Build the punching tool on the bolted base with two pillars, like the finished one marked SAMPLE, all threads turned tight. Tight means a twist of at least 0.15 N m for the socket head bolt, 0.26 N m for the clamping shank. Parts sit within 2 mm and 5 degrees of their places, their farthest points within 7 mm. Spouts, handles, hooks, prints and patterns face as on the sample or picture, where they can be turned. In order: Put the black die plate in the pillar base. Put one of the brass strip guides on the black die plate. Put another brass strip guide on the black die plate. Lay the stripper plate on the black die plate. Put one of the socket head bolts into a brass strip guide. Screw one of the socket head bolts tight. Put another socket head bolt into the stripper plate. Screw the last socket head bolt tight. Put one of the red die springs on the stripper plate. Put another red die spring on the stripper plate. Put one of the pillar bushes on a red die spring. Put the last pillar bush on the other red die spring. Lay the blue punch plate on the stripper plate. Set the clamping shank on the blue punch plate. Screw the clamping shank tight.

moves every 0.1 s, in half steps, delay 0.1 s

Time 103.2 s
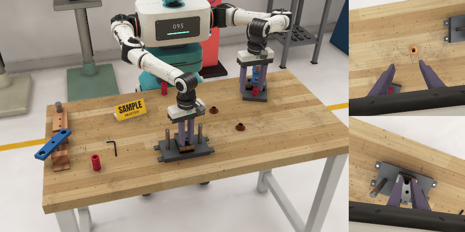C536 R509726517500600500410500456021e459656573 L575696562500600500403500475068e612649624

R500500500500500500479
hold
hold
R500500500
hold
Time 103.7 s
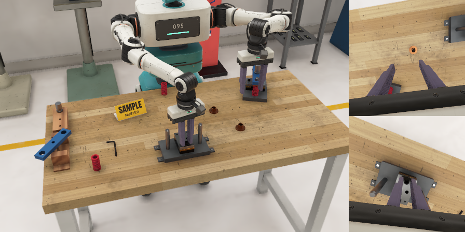C536 R509726517500600500410500456017e459656573 L575696562500600500403500475068e612649624

hold
hold
hold
R499500498500546500500
R499500498500592500500e503492501
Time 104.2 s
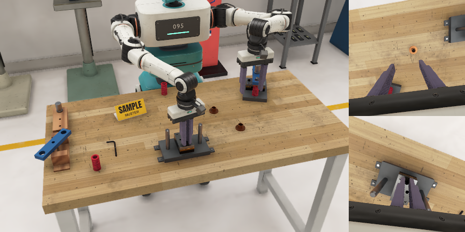C536 R509726517500600500409500459011e459656573 L575696562500600500403500475068e612649624

R499500498500608500500
R500500500500610500500
R500500500500610500500
R500500500500608500500
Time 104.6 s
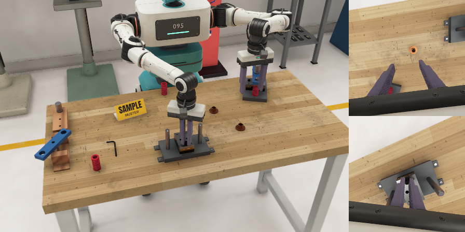C536 R509726517500600500407500538011e459655573 L575696562500600500403500475068e612648624

R499500498500608500500
R499500498500610500500
R499500498500610500500
R500500500502610499500
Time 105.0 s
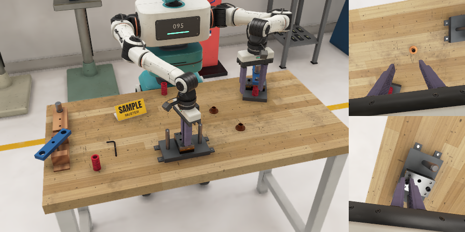C536 R509726517500600500464500593011e459655573 L575696562500600500403500475068e612648624

R500500500502610499500
R500500500500608500500
R500500500500608500500
R500500500500610500500
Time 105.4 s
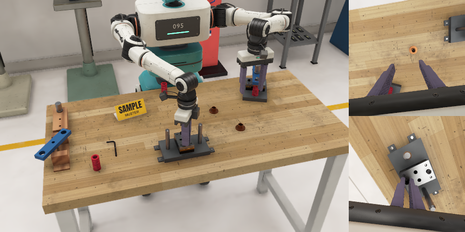C536 R509726517500600500544500590011e459655573 L575696562500600500403500475068e612648624

R500500500500610500500e502490503
R500500500500610500500
R500500500500608500500
R500500500500608500500
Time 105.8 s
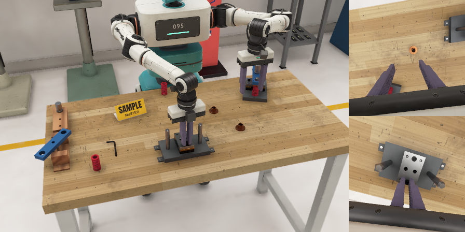C536 R509726517499600500596500529011e460653573 L575696562500600500403500475068e612649624

R500500500500610500500
R500500500500610500500
R500500500500608500500
R500500500500608500500
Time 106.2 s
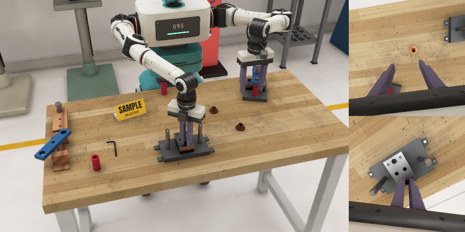C536 R509726517500600500587500450011e460653574 L575696562500600500403500475068e612649624

R500500500500610500500
R500500500500610500500
R500500500500610500500
R500500500500608500500
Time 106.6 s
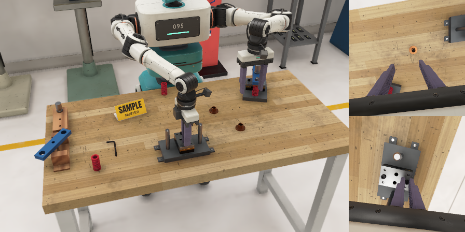C536 R509726517500600500523500403011e461652574 L575696562500600500403500475068e612649624

R500500500500608500500
R500500500500602500510
R500500500500564500500
R500500500500524500500
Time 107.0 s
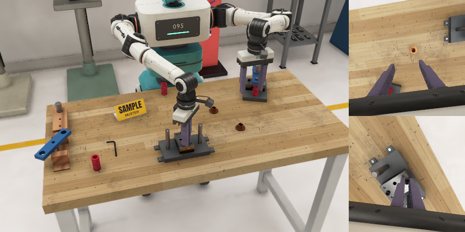C536 R509726517500600500455500411011e461652574 L575696562500600500403500475068e612649624

hold
R500500500
hold
hold
R500500500500452500500
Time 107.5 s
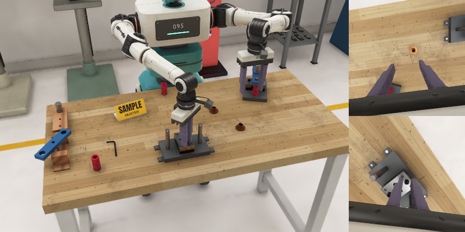C536 R509726517500600500446500416021e461651574 L575696562500600500403500475068e612649624

R500500500500406500500
R500500500500390500500
R499500498500390500500
R500500500500388500500
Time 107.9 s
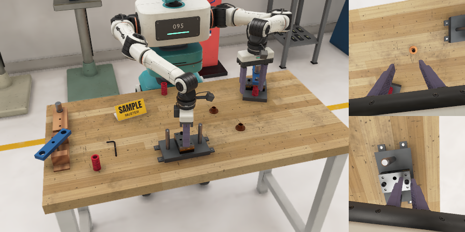C536 R509726517500600500508500400021e461652574 L575696562500600500403500475068e612649624

R500500500500388500500e498498501
R500500500499388498500
R500500500499388498500
R500502500498388501500
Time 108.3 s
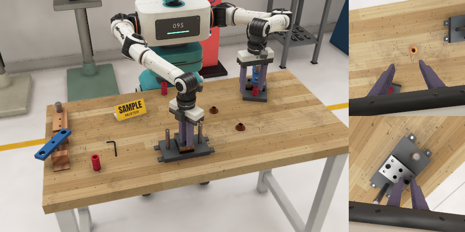C536 R509726517500600500580500439021e460652573 L575696562500600500403500475068e612648624

R500500500498388501500
R500500500500388500500
R497500499500390500500
R500502500500390500500
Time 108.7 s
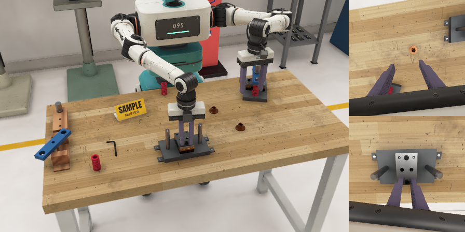C536 R509726517500600500598500519021e460653573 L575696562500600500403500475068e612648624

R500500500500388500500
R503500501500388500500
R499500498500388500500
R500500500500388500500
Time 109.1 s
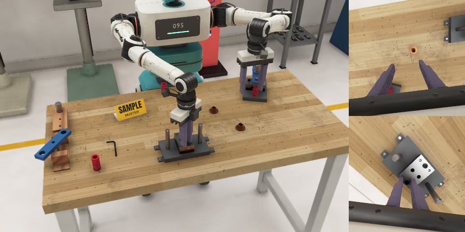C536 R509726517500600500552500585021e459654573 L575696562500600500403500475068e612648624

R500500500500390500500
R500500500500390500500
R500500500500388500500
R498500501500388500500
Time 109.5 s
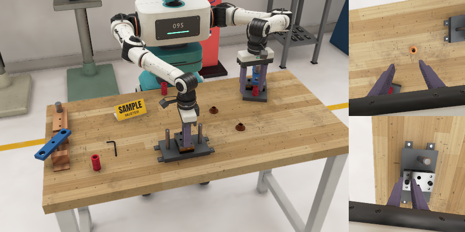C536 R509726516500600500472500596021e459655573 L575696562500600500403500475068e612648624

R501500502500388500500
R500500500500388500500
R500500500500388500500
R500500500500388500500
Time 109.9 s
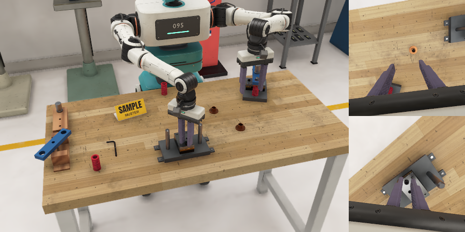C536 R509726517500600500410500543021e459656573 L575696562500600500403500475068e612648624

R500500500500388500500
R500500500500390500500
R500500500500396500500
R500500500500434500500
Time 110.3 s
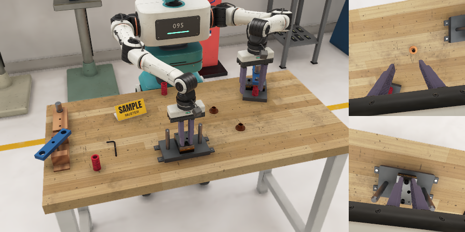C536 R509726517500600500407500463021e459656573 L575696562500600500403500475068e612648624

hold
hold
R500500500498500501479
hold
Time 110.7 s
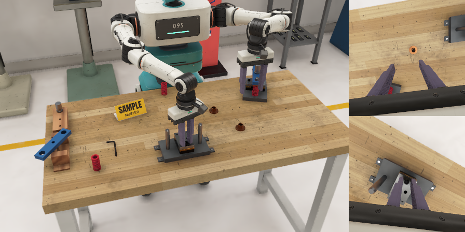C536 R509726517500600500416500445021e459657573 L575696562500600500403500475068e612648624

R500500500500500500500
hold
hold
hold
R499500498500546500500
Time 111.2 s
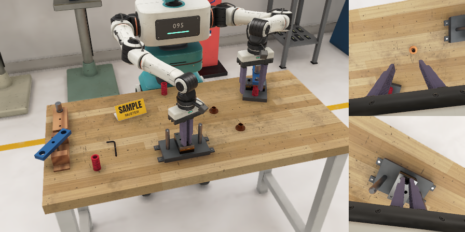C536 R509726517500600500416500445012e459657573 L575696562500600500403500475068e612648624

R499500498500594500500
R499500498500612500500e504492502
R499500498500612500500
R499500498500612500500
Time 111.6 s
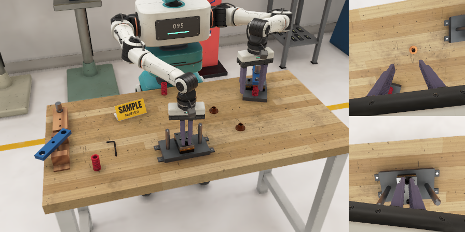C536 R509726517500600500400500507012e459656573 L575696562500600500403500475068e612648624

R499500498500612500500
R499500498500612500500
R499500498500612500500
R497500499500612500500
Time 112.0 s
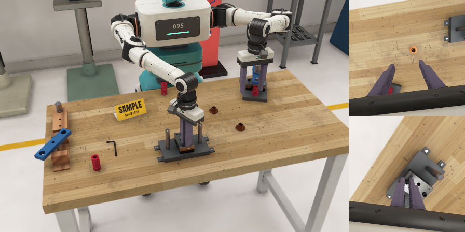C536 R509726517500600500439500579012e460655573 L575696562500600500403500475068e612649624

R497500499500612500500
R497500499500612500500
R497500499500612500500
R497500499500612500500
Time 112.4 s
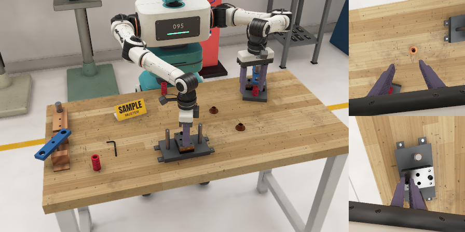C536 R509726517500600500518500598012e460655573 L575696562500600500403500475068e612649624

R497500499500610500500
R497500499500610500500
R498500501500612500500e498488501
R498500501500612500500
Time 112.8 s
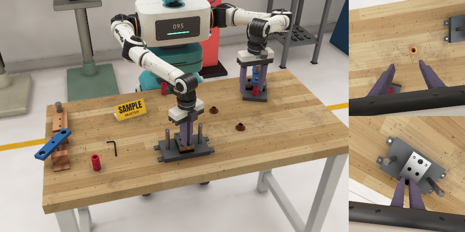C536 R509726517500600500585500553012e460655573 L575696562500600500403500475068e612649624

R498500501500612500500
R498500501500612500500
R498500501500612500500
R498500501500612500500
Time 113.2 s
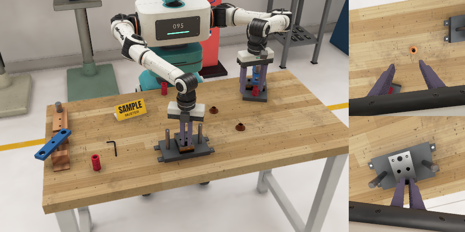C536 R509726517500600500596500473012e460653573 L575696562500600500403500475068e612648624

R500500500500612500500
R500500500500612500500
R500500500500610500500
R500500500500610500500
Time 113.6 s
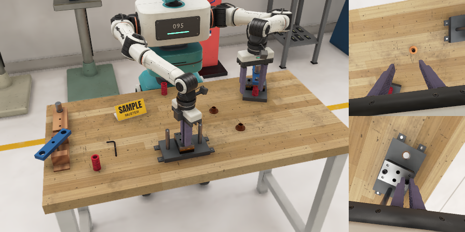C536 R509726517500600500544500410012e460652574 L575696562500600500403500475068e612648624

R500500500500612500500
R500500500500612500500
R500500500500604500510
R500500500500566500500
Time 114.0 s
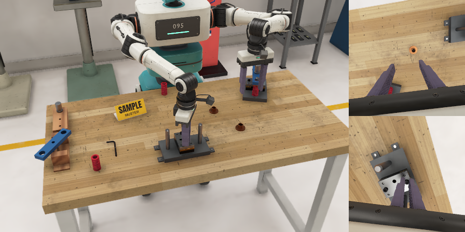C536 R509726517500600500463500407012e460652574 L575696562500600500403500475068e612648624

hold
hold
hold
hold
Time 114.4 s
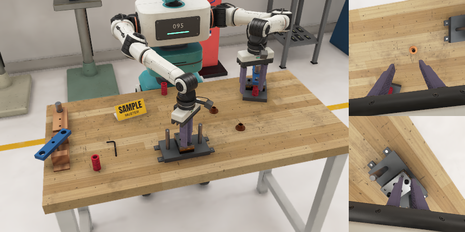C536 R509726517500600500446500416022e460651574 L575696562500600500403500475068e612648624

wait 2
R500500500500454500500
R500500500500408500500
R500502500500390500500
R500500500500388500500
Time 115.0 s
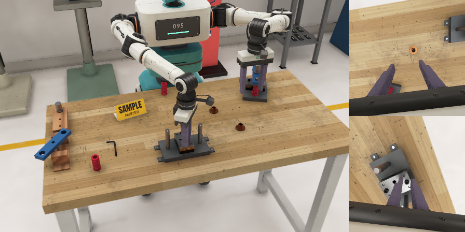C536 R509726517500600500477500403022e460652574 L575696562500600500403500475068e612648624

R499500498500388500500
R500500500500388500500
R500500500500388500500
R500500500500390500500
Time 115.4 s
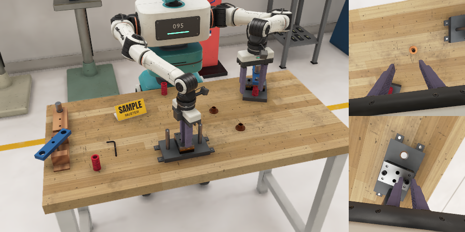C536 R509726517500600500557500418022e460653573 L575696562500600500403500475068e612648624

R500500500500390500500e501498502
R500500500500388500500
R499500498499388498500
R500500500499388498500
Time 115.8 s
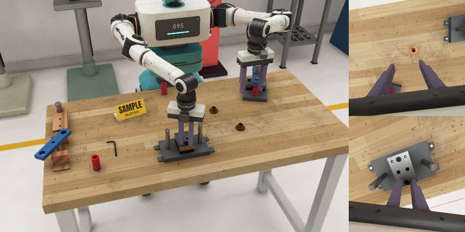C536 R509726517500600500599501487022e460653573 L575696562500600500403500475068e612648624

R499500498498388501500
R500500500500388500500
R501500502500390500500
R500500500500390500500
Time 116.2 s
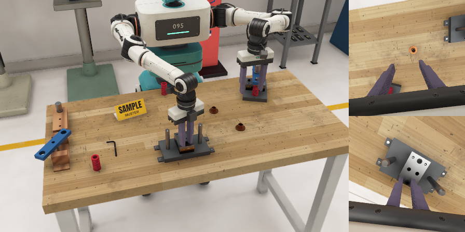C536 R509726517500600500576500565022e459654573 L575696562500600500403500475068e612648624

R500500500500388500500
R502500499500388500500
R500500500500388500500
R500500500500388500500
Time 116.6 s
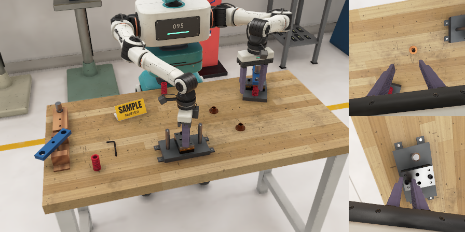C536 R509726516500600500503500600022e459655573 L575696562500600500403500475068e612648624

R500500500500388500500
R500502500500388500500
R500502500500388500500
R500500500500390500500
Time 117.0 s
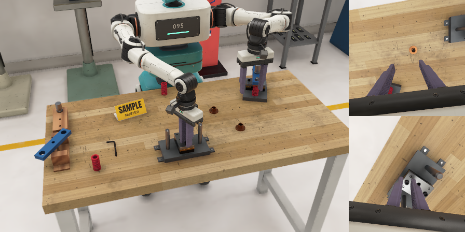C536 R509726517500600500427500569022e459656573 L575696562500600500403500475068e612648624

R500498500500390500500
R500500500500388500500
R501500502500388500500
R500500500500396500500
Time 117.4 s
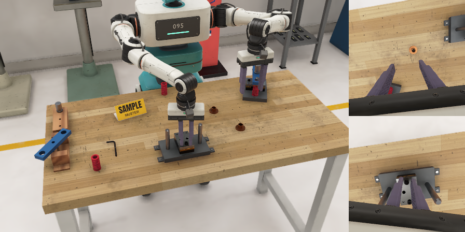C536 R509726516500600500400500503022e459657573 L575696562500600500403500475068e612648624

R500500500500434500500
R500500500
hold
R500500500498500501478
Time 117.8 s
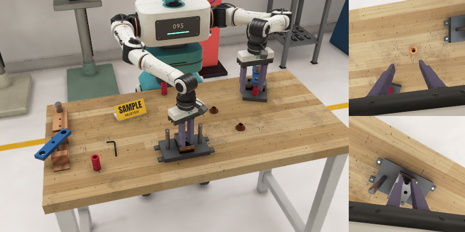C536 R509726517500600501416501445022e459657573 L575696562500600500403500475068e612648624

hold
hold
hold
hold
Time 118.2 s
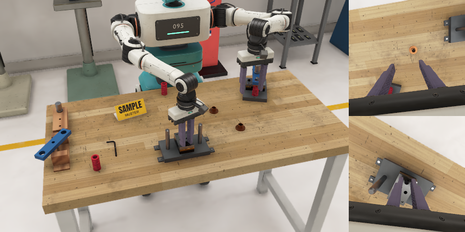C536 R509726517500600500416500445022e459657573 L575696562500600500403500475068e612648624

hold
hold
hold
R500500500500546500500
R500500500500594500500e501492502
